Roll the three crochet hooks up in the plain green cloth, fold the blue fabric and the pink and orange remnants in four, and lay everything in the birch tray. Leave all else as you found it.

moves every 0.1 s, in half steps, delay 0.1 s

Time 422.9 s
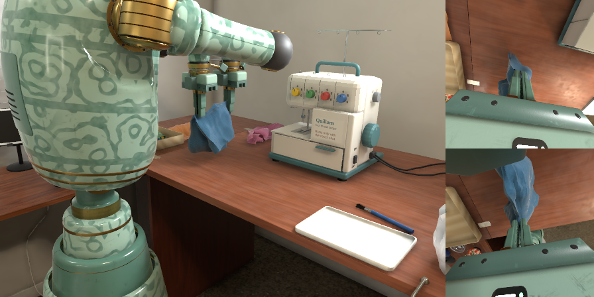C518 R484565529499600501572501430006e533513474 L510565550501600500571500430002e448513589

hold
hold
hold
hold
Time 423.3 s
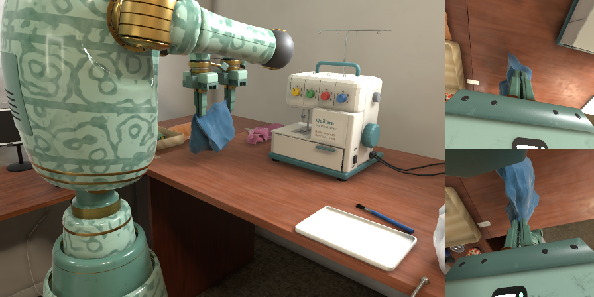C518 R484565529499600500572501430006e533513474 L510564550501600500571500430002e449513589

hold
hold
hold
hold
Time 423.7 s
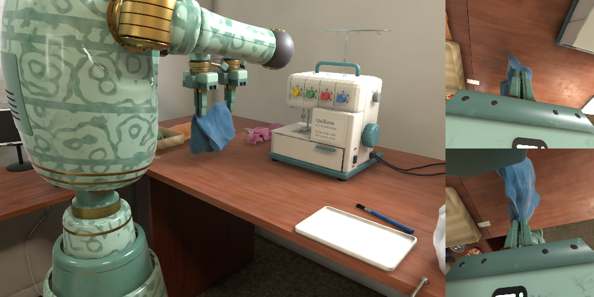C518 R484565529499600500572501430006e533513474 L510564550501600500571500430002e448513589

hold
hold
hold
hold
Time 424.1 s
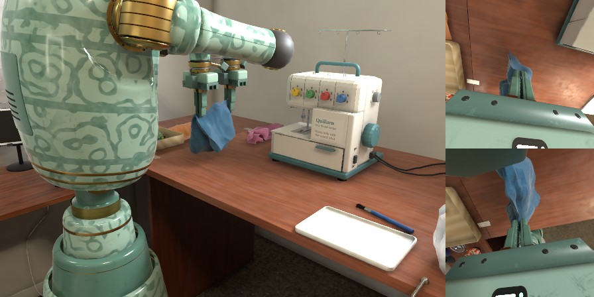C518 R484565529499600500572501430006e533513474 L510564550501600500571500430002e448513589

hold
R508500491 L508500491
R517500483 L519500482
R528502471e518508466 L528502471
R533502464e522510455 L534502466
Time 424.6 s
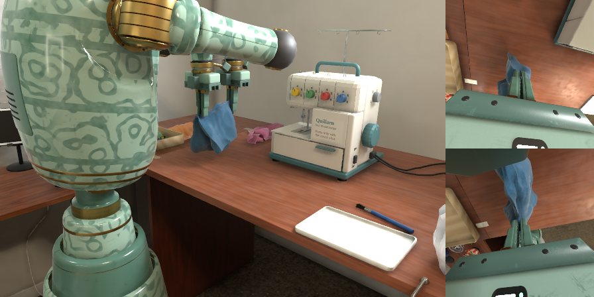C518 R488565526499600501572501430006e536513470 L513565547500600500571500430002e452513586

R536502462e522506452 L537502463500500500500
R535504465e521504453 L535502465
R525516474e511514464 L525514474
R512528487 L512526487
